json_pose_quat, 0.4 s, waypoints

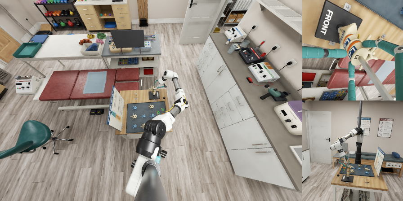R 207 -784 979, 41 13 -90, 85 31 43, 42, tips 0 -18 168, 28 14 200, -29 14 200. Base. Head -69 61. Camera -7 -75 2030, 17 -44 -88, -94 -35 0
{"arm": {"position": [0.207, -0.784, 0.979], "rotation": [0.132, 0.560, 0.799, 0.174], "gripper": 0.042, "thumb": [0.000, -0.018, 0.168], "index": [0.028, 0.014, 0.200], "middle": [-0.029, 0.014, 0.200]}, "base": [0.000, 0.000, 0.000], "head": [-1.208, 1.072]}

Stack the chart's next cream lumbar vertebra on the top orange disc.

{"arm": {"position": [0.207, -0.785, 0.978], "rotation": [0.132, 0.561, 0.799, 0.173], "gripper": 0.057, "index": [0.039, 0.021, 0.200], "middle": [-0.040, 0.020, 0.200]}}
